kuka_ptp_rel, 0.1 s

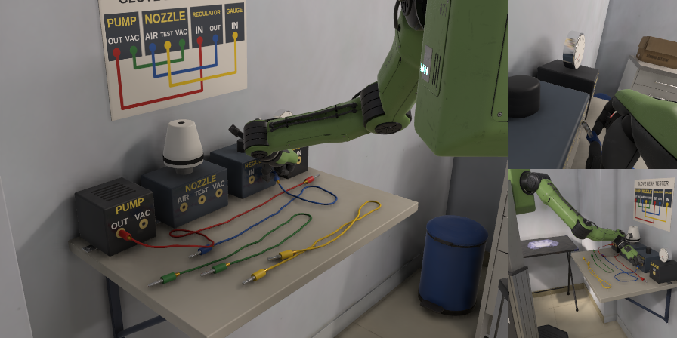R joints -3 47 72 -87 138, 305 -657 39, 16 -38 -91, -73 -67 15, 2, tips 14 37 106, 18 61 108, 6 45 63, -10 43 56. Torso joints 861. Base. Camera 314 612 570, 3 -93 -37, -100 -3 -1

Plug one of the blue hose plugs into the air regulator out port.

PTP_REL {A1 0.57, A2 -0.14, A3 -0.59, A4 -0.15, A5 0.34}
GRIP(0.0)
